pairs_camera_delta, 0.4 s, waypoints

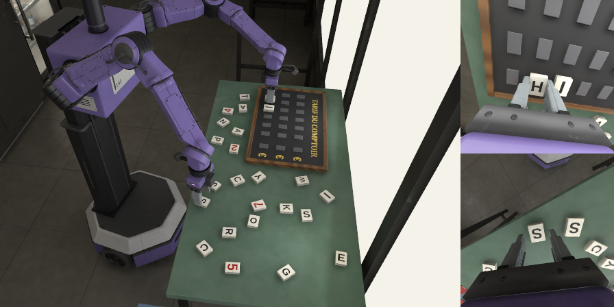R -94 137 1307, 0 69 72, 42 -65 63, 48. L 171 -241 1679, -1 69 72, -16 71 -69, 32. Base. Camera 1896, 1 -70 -72

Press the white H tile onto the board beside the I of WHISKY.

R: position x=+0 y=+0 z=+0 | L: position x=+0 y=+11 z=+10 grip=-10
